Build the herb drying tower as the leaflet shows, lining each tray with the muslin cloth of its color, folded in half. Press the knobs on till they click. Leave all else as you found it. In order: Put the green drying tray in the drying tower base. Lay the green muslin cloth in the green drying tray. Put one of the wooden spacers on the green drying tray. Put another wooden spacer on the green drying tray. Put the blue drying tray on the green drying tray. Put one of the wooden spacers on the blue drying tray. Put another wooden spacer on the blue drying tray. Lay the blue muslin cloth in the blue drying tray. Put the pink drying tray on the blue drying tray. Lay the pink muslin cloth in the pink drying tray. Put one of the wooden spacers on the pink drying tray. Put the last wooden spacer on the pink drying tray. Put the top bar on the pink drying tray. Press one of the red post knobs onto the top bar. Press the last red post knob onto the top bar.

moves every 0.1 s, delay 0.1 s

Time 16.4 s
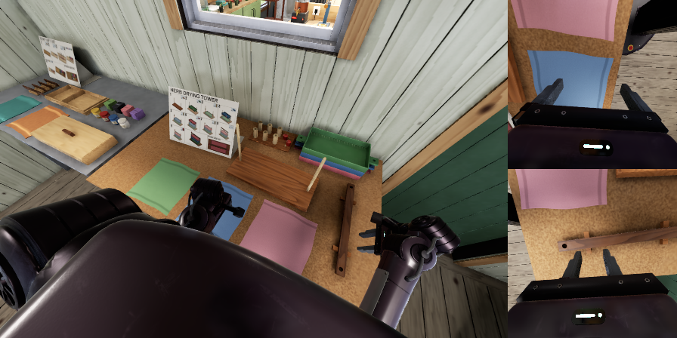C555 R592658283477597512544499590040e546628211 L470657301500600500456500410110e419614228 E527554

B551525499
B550524500
B546522500
B540519500
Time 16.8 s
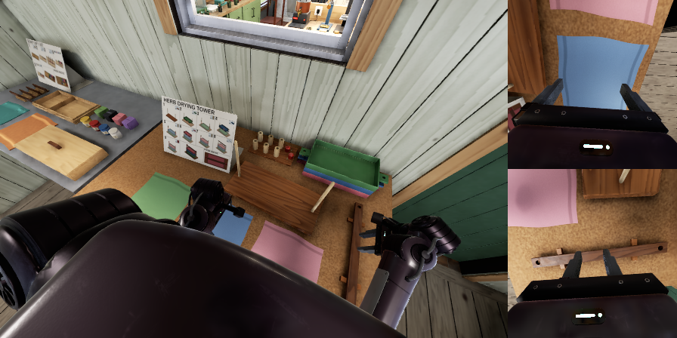C555 R593658282477597511544500590040e547628209 L470657300500600500456500410110e419614226 E527554

B531516500
B520510500
B509504500
hold
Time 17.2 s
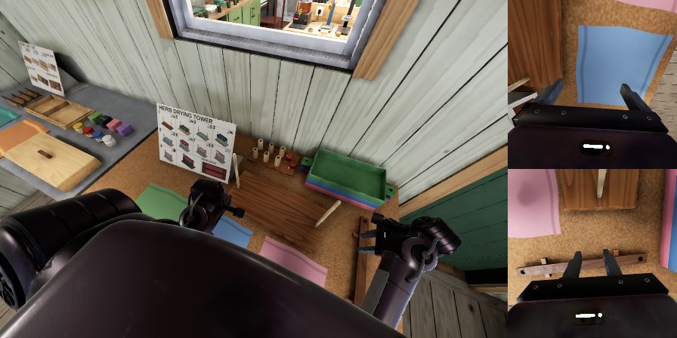C555 R593658281477597511544500590040e547628210 L470657299500600500456500410110e419613227 E527554

hold
hold
hold
hold
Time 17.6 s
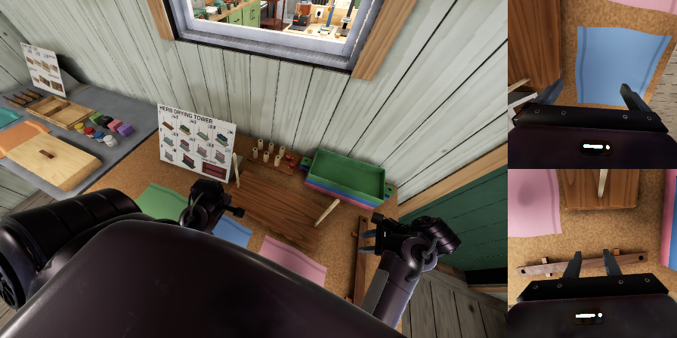C555 R593658282477597512544500590040e547628213 L470657301500600500456500410110e419614230 E527554

hold
hold
E499500
E483500
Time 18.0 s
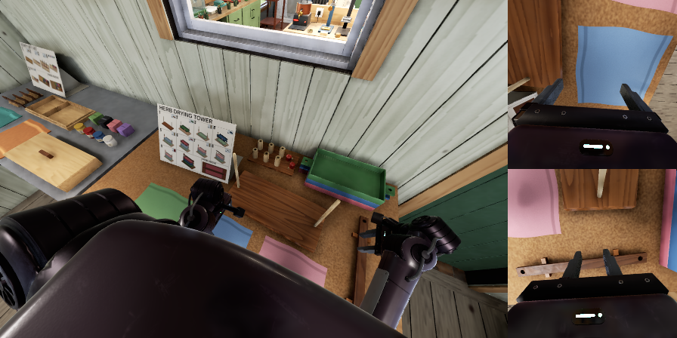C555 R593658282477597512544500590040e547628212 L470657300500600500456500410110e419614229 E527554

E456500
E426501
E410501
E415501
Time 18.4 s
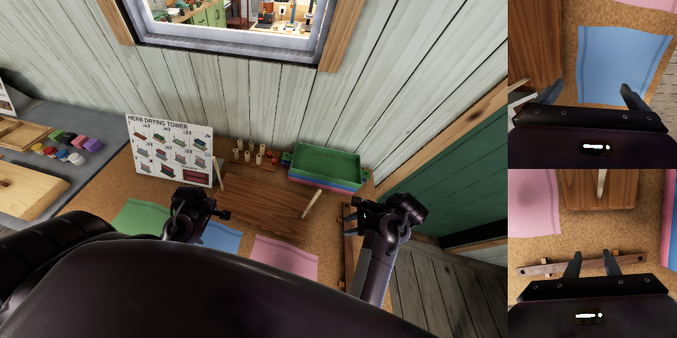C555 R584658295475597508530500595040e549628220 L460657295500600500470500405110e420614217 E518554

E441501
hold
hold
hold
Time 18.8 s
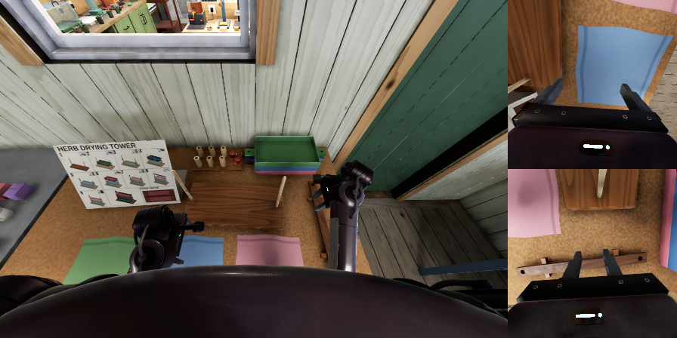C555 R560658317474597500500500600040e550628235 L442657280500600500500500400110e428614194 E500554

hold
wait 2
R500500504500500500496
R499499510
R499498519
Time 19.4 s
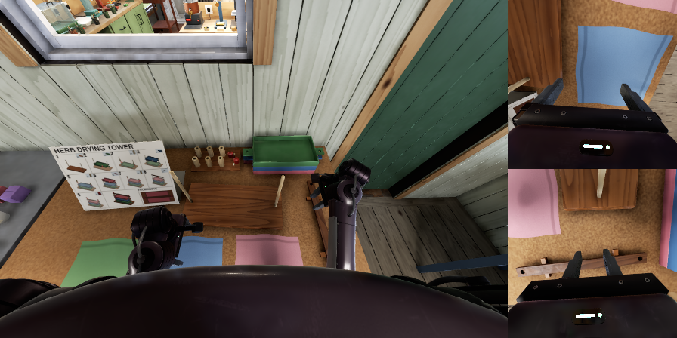C555 R559658319474597500499500600040e550628236 L442657280500600500501500400110e428614193 E500554

R498497526
R497496533
R496495538
R496494540500499500500
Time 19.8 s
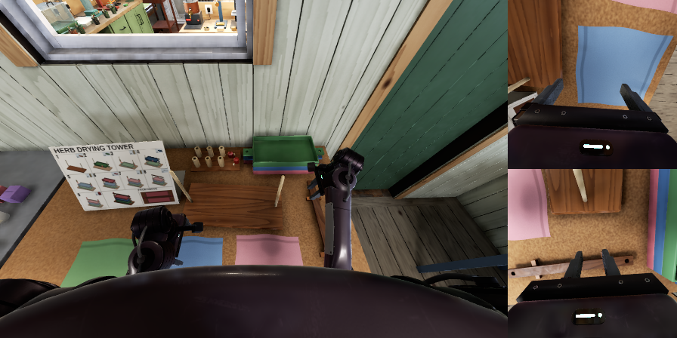C555 R558657330474597499499500600036e551627247 L442657280500600500501500400110e428614193 E500554

R495495540
R492496539
R488497537
R482499535
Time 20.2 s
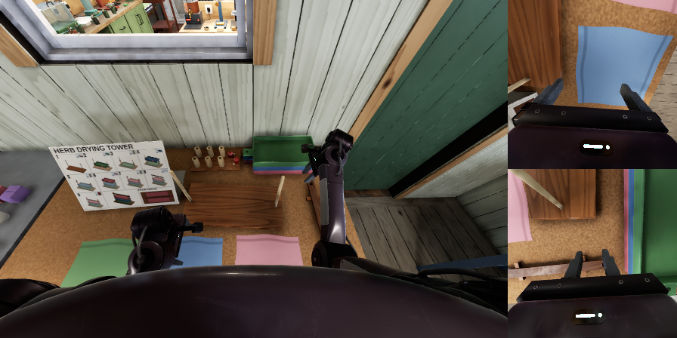C555 R555655348474597499498501600036e552622263 L442657279500600500501500400110e428613193 E500554

R478501534
R477502533
R478503532
R481509527
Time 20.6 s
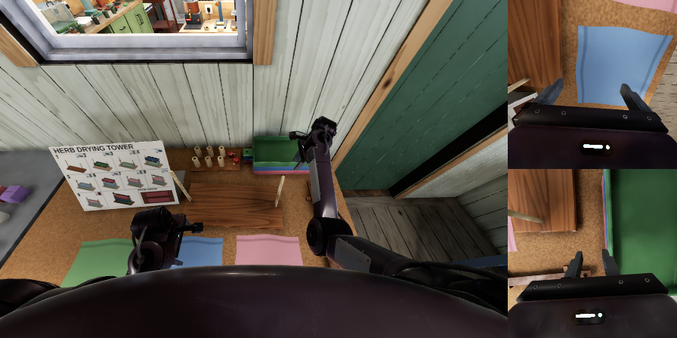C555 R545655363474597498498501600036e549614277 L442657279500600500501500400110e428613193 E500554

R486517520
R493523510
R498525502
R500521499
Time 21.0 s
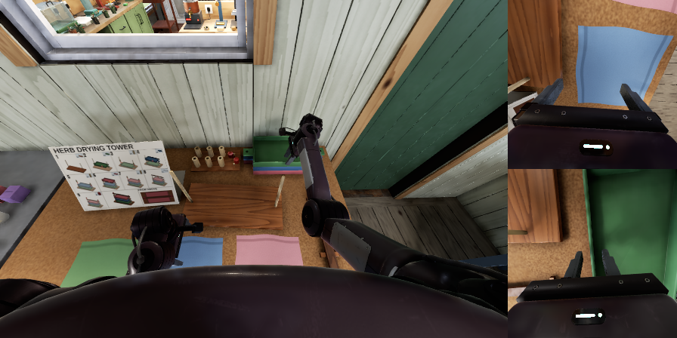C555 R539662373474597498498501600036e546608284 L442657279500600500501500400110e428613193 E500554

R501514499
R501507499
hold
hold
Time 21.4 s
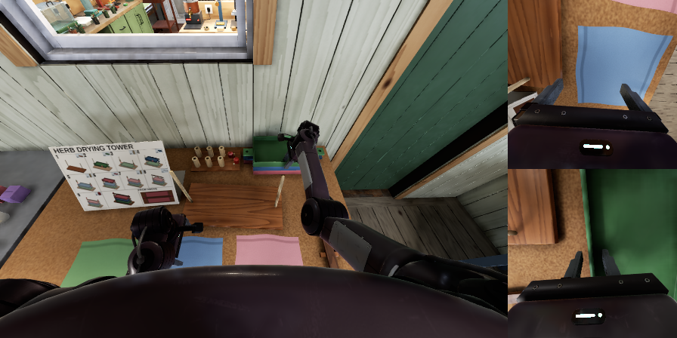C555 R539668373474597499498501600036e546607284 L442657279500600500501500400110e428613193 E500554

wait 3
R501499498
R501499497
hold
hold
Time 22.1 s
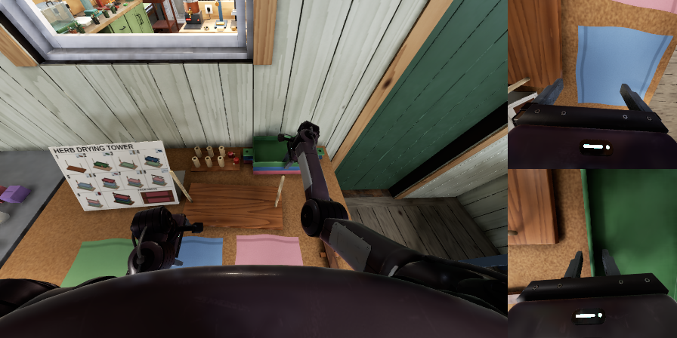C555 R539668372474597499498500600036e546608284 L442657279500600500501500400110e428613193 E500554

R501500499500500500464
hold
hold
hold
hold
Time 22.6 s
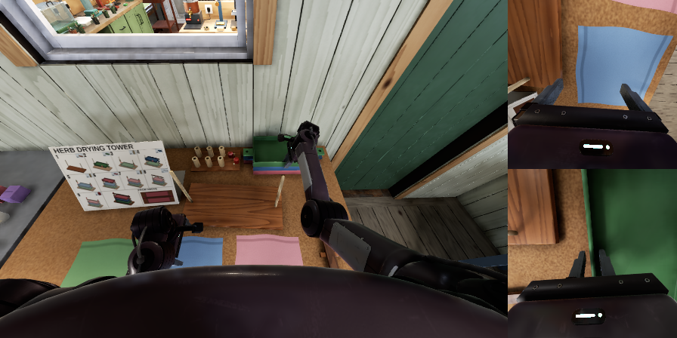C555 R539668372474597499498500600018e546608284 L442657279500600500501500400110e428613193 E500554

hold
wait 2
R501499499 L501499499
R501494499e499495500 L501494499e505496500
R501487499e499486500 L502487499e505488500
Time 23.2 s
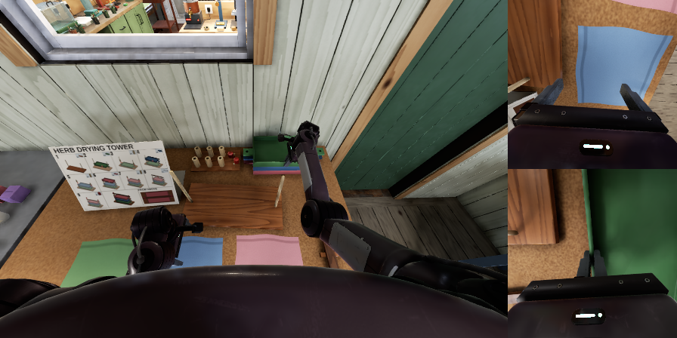C555 R539668372474597499498500600007e546608284 L442657279500600500501500400110e428613193 E500554

R501479500e499480500 L502480499e504482500
R502473499e499480499 L501475499e502481501
R502474499502500501500e498480499 L501475499e502481501
R501477499e498480500 L501478499e504481501
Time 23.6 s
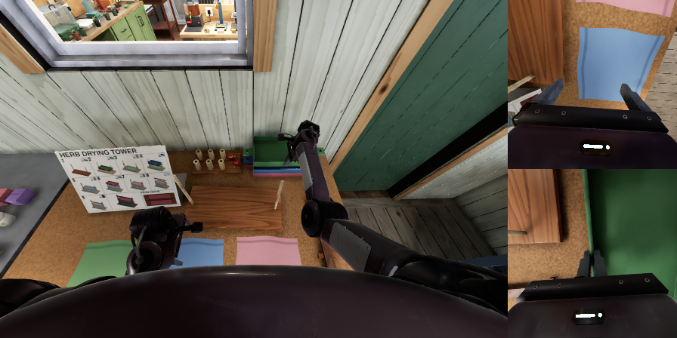C555 R539667372474597499498501600007e546608284 L442656279500600500501500400110e427613193 E500554

R500480499501500500500e499479500 L502480499e505481500
R501479500e500479501 L502480499e505481500
R501480500e500479501 L502481499e505481500
R501479499e499479500 L501480499e505481500
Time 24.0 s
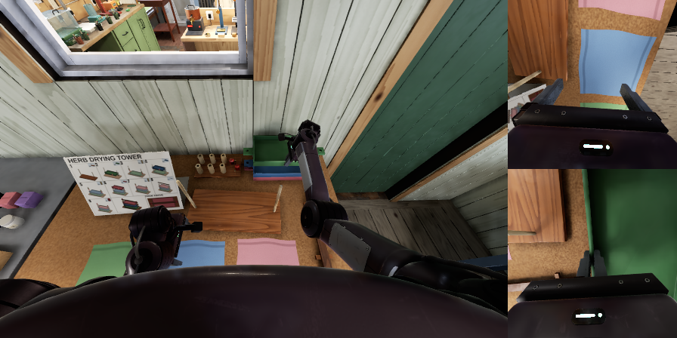C555 R539667372474597499498500600007e546607283 L442655279500600500501500400110e427612193 E500554

R501483498e499479500 L501483499e506481499
R501489499e499483501 L502490499e508486499
Re499492501
hold
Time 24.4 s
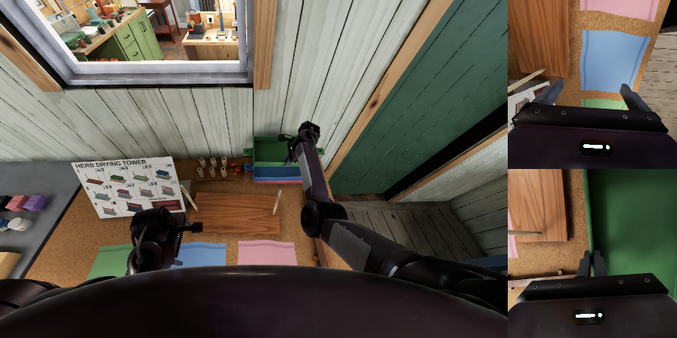C555 R539668372474597499498500600007e546608284 L442657279500600500501500400110e428613193 E500554

L501499499
hold
hold
R500495497
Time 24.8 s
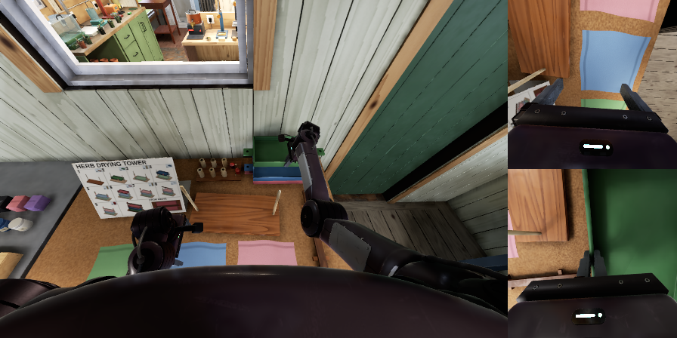C555 R539668372474597499498500600007e546608283 L442657279500600500501500400110e428613192 E500554

R499490494502500500500
R498484490
R496479487502500500500
R495473484503500500500
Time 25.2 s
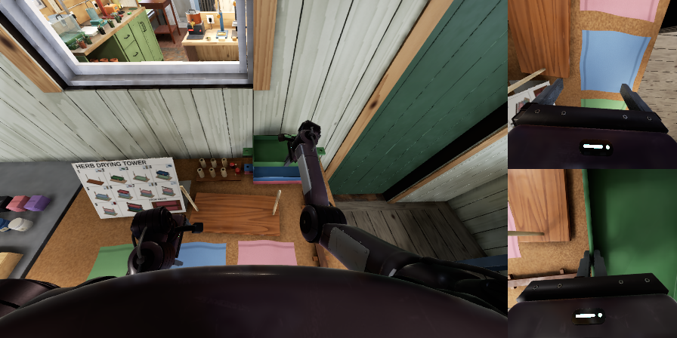C555 R538664370474597501498499600007e545611280 L442657279500600500501500400110e428613192 E500554

R495469481503499500500
R494467480503499501500
R493468480503500501500
R492471479503500500500
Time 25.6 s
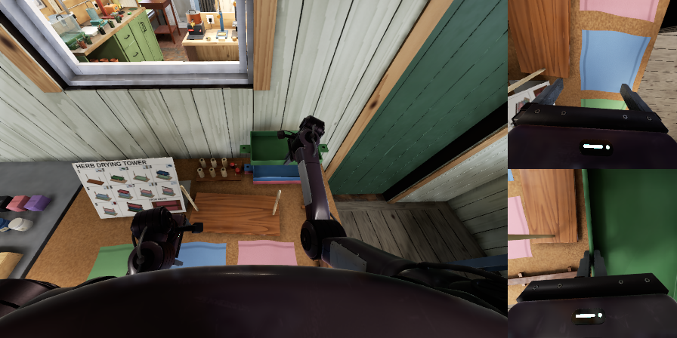C555 R535652362474596505498495600007e546616273 L442657279500600500501500400110e428613193 E500554

R489475478503500500500
R485481477
R481487476e498507485
R477494475500501500500
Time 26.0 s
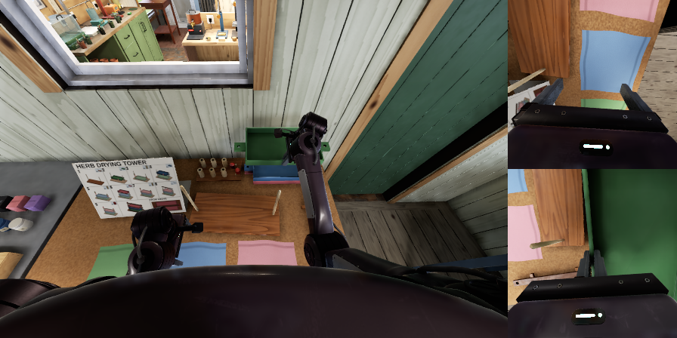C555 R530641353474596508498491600007e548620266 L442657279500600500501500400110e428613193 E500554

R474498474
R473500474501501501500
R473500473
R472500473
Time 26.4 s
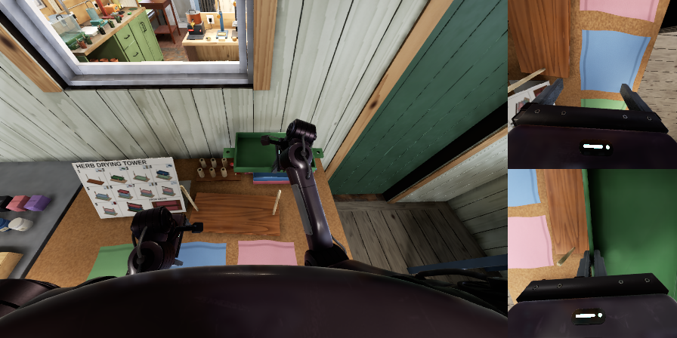C555 R518639342474596509500491600007e548623258 L442657279500600500501500400110e428613193 E500554

R473500474500501500500
R473500474
R473500473
R472500473501501501500
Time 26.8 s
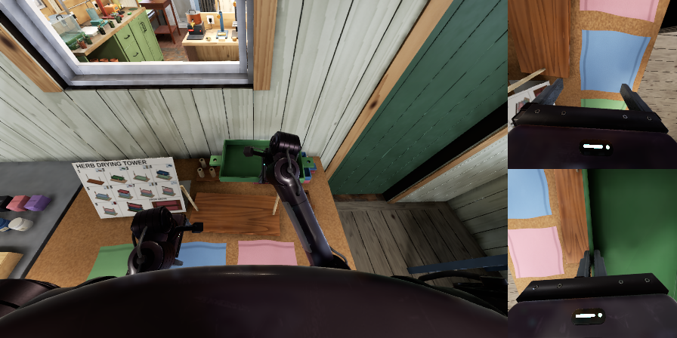C555 R505640331475596509502491600007e549626252 L442657279500600500501500400110e428613193 E500554

R473500473
R473499473
R473500474500500500500
R473501474500501500500
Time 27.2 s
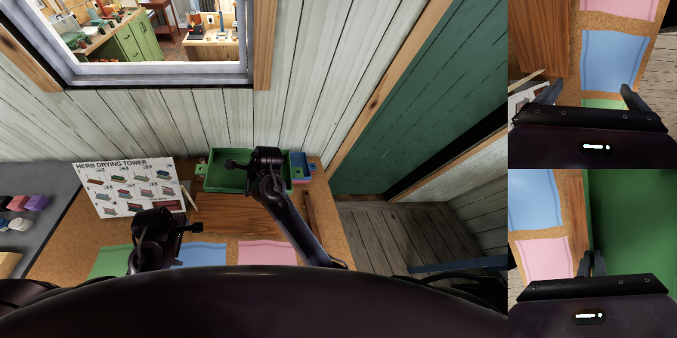C555 R493640319474596510503491600007e551627248 L442657279500600500501500400110e428613193 E500554

R473502474
R476503477
R481503481
R487502487500500501500
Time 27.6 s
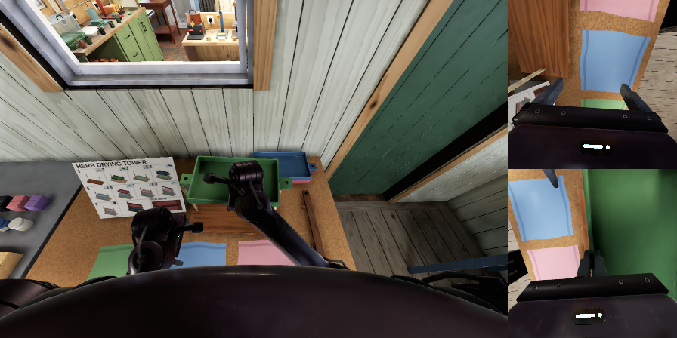C555 R481641308475596509504491600007e552627248 L442657279500600500501500400110e428613193 E500554

R492501491
R497500495
R500500498
hold
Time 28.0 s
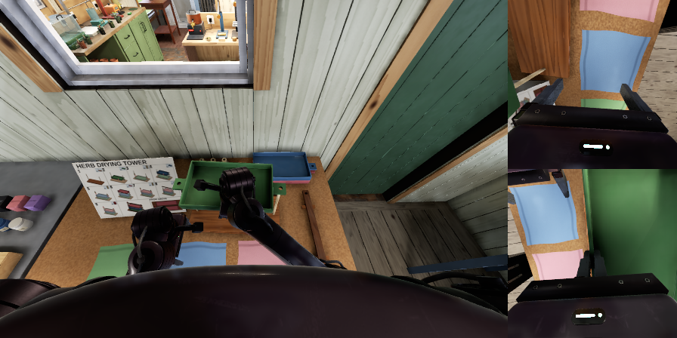C555 R476642304474596509504492600007e551627247 L442657280500600500501500400110e428613193 E500554

hold
R502500499
R501501500
R501503500500500500500
R501504500
